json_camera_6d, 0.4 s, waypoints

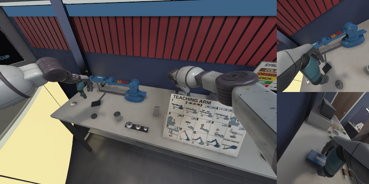R 409 54 886, 0 78 63, 83 34 -43, 57, tips 21 19 153, 30 97 155, 6 97 154. L -349 3 634, 1 78 62, -5 62 -78, 54, tips 21 -21 153, 30 -95 155, 6 -95 155. Base. Head 3 39. Camera 1482, 0 -78 -63
{"right": {"position": [0.409, 0.054, 0.886], "rotation": [0.550, -0.523, 0.651, 0.835, 0.344, -0.429], "gripper": 0.057, "thumb": [0.021, 0.019, 0.153], "index": [0.030, 0.097, 0.155], "middle": [0.006, 0.097, 0.154]}, "left": {"position": [-0.349, 0.003, 0.634], "rotation": [0.999, 0.026, -0.043, -0.050, 0.624, -0.780], "gripper": 0.054, "thumb": [0.021, -0.021, 0.153], "index": [0.030, -0.095, 0.155], "middle": [0.006, -0.095, 0.155]}, "base": [0.000, 0.000, 0.000], "head": [0.053, 0.681]}

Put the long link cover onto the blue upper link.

{"right": {"position": [0.409, 0.060, 0.891], "rotation": [0.550, -0.527, 0.648, 0.835, 0.344, -0.428], "gripper": 0.056, "thumb": [0.021, 0.021, 0.153], "index": [0.030, 0.096, 0.155], "middle": [0.006, 0.097, 0.154]}, "left": {"position": [-0.349, 0.003, 0.633], "rotation": [0.999, 0.026, -0.043, -0.050, 0.625, -0.779], "gripper": 0.054, "thumb": [0.021, -0.021, 0.153], "index": [0.030, -0.095, 0.155], "middle": [0.006, -0.095, 0.155]}, "base": [0.000, 0.000, 0.000], "head": [0.053, 0.681]}
